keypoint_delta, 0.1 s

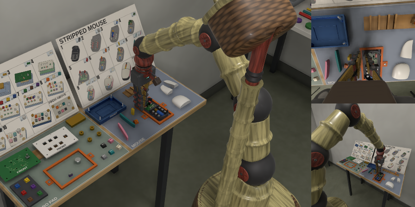R 18 1292 1433, 0 100 0, 72 0 70, 15. Base. Camera 1327, 4 67 74, 100 -6 0

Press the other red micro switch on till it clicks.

R500507500497500495504500502
